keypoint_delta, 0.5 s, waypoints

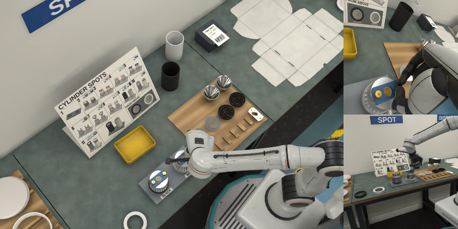R 137 1479 564, -2 100 0, 8 1 100, 0, tips 24 52 154, 26 79 157, 10 64 89, -14 61 79, -31 59 72. Base. Camera 1566, 4 89 45, 100 -4 0

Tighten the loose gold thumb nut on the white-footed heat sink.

R497501497498501503510500500t500499500i500499500m500499500r500500500l501500500 B500500500
